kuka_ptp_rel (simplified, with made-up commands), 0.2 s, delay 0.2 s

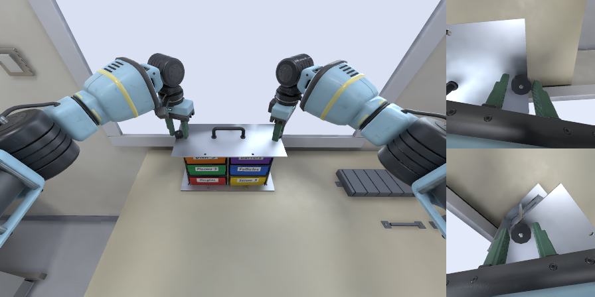R joints 101 21 -73 59 77 -100 158, 620 -187 213, -1 -1 -100, -85 53 0, 39. L joints 104 16 -79 56 81 -97 -158, 621 149 214, -1 1 -100, 30 95 1, 40. Torso joints 472. Base. Head 0 44. Camera 152 0 595, 72 0 -69, 0 -100 0

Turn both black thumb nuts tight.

R: PTP_REL {A1 1.41, A2 0.11, A3 -2.61, A4 -0.25, A5 2.28, A6 0.94, A7 -23.51}
L: PTP_REL {A1 0.28, A2 0.12, A3 -0.32, A4 0.33, A5 0.32, A6 0.09, A7 24.28}
